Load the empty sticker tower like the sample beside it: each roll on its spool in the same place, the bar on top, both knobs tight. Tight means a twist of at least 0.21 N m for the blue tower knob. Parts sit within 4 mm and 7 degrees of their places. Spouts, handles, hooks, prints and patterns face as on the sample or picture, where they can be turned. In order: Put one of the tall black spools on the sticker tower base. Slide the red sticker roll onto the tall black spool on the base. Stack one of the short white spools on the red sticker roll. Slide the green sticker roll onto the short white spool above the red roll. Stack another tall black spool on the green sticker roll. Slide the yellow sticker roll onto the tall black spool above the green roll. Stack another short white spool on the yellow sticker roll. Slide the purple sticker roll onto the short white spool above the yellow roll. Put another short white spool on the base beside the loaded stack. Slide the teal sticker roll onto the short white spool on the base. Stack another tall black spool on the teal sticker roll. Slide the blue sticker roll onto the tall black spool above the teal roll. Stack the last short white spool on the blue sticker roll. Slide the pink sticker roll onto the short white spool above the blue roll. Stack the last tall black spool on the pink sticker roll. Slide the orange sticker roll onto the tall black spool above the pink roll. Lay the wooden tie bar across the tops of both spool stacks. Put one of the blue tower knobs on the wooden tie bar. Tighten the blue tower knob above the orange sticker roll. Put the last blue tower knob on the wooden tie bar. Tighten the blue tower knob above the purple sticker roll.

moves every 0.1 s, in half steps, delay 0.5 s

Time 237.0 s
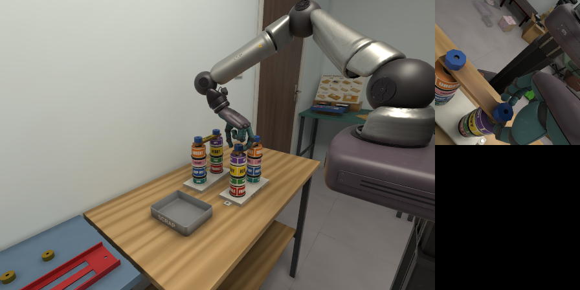C521 R515569431500600500596500471038t515520624i524573626m506574625r490541563l478539559e562471437

R502498499500366500500
R502498499500368500500
R502498499500368500500e590462491
R502498499500368500500
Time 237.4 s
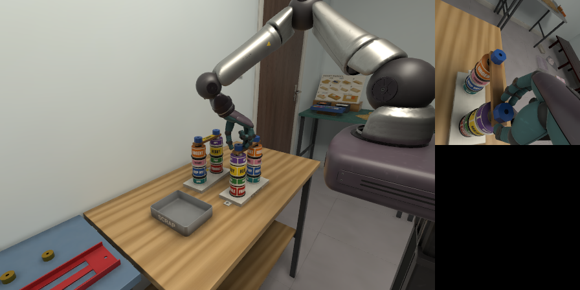C521 R515569431500600500587500549038t515520624i524573626m506574625r490541565l478539559e561466434

R504498498500366500500e616472494
R504498498500366500500
R504498498500368500500
R503498501501368502500
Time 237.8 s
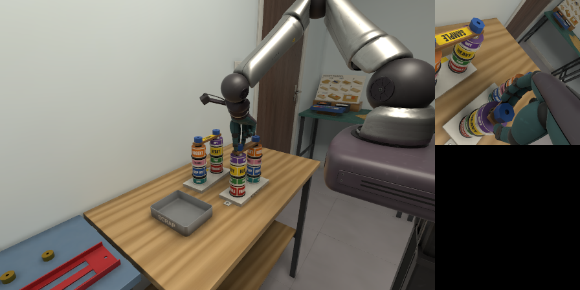C521 R515569432500600500524500597038t515520624i524573626m506574625r490540566l478539559e570458431

R504500503499368503500
R502498504499368503500
R502496504498380501500t500504500i500494500m500495500e454474472
R502496504498404501500
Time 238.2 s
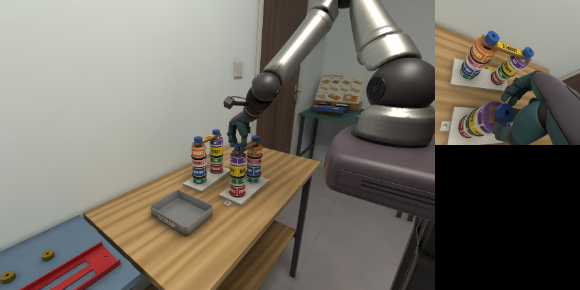C521 R515569431501600500446500584038t515520624i524573626m506574625r490540566l478539559e589453430

R504498503497436499500t500504500i500494500m500495500
Rt499500500i500494500m500495500
Rt499498500i500494500m500495500
Rt500499500i500498499m501500500
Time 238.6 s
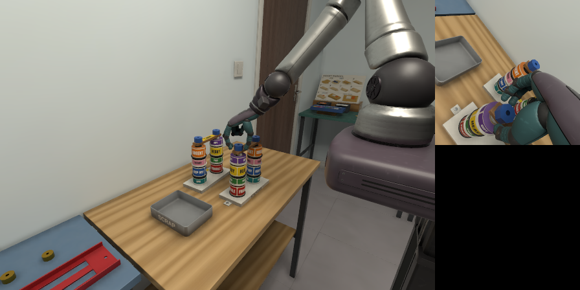C521 R515569431501600501402500519038t515520624i524573626m506574625r490540566l478539559e596448425

R503498501t501514497i499493497m500494497r500500499l501500499
Rt503531491i498485495m500487494r500500497l501500497
Rt504536486i497481493m499482492
R503498501501508502500t503528490i497485495m499486494r500500497l501500497
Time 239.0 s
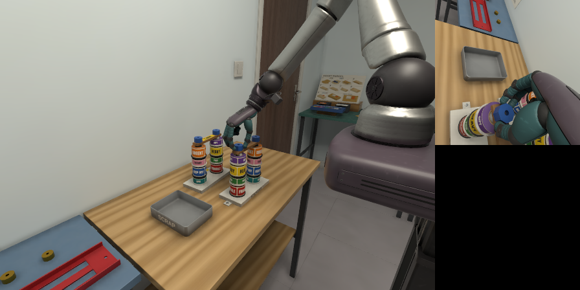C521 R515569431501600500404501473028t515524624i524566626m506567625r490540566l478539559e590447423

R503498501501520502500t503528489i497483494m499484493r500500497
R503498501501538502500r500500497l500500498
R503498501501554502500m500484494r500500497l500500498
R501498502501574502500r500500497l500500498
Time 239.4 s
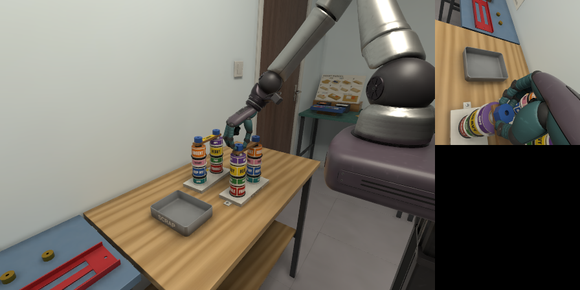C521 R515569431501600500404501473023t515527624i524564625m506566625r490540565l479539558e590447423

R503500501500596500500l500501498
R503500501498614501500r500501498e547552548
R504498500500624500500t502531488m499484493l500501499e512554553
R504498500500628500500t503535486i496481493m499482492l500501499
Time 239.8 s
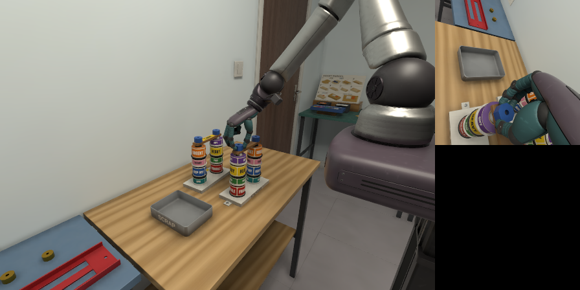C521 R515569431500600500402500483022t516528624i525563625m506566625r490540561l479539555e592447423

R504498500500628500500t504538482i496479491m499480490r499501499e413530532
R504498500502628499500t504540481i495478491m499479490l500501499
R504498500502630499500r499502499e380526513
R504498498501630497500t505540481
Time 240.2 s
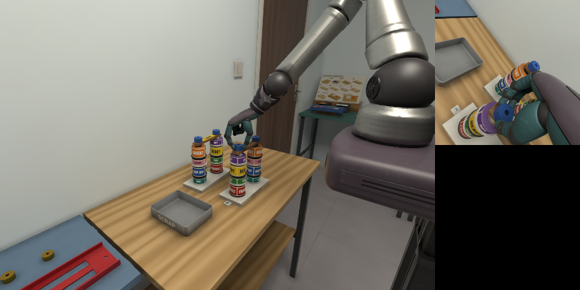C521 R515569431500600500406500535022t516527624i525563625m507565625r491540558l479540552e600451427

R506498499499630498500
R505498497499628498500t504536484i498479491m498481491r500501499e412540508
R505498497499628498500t504540481i498477490m498480490
R505498497499630498500t503540481
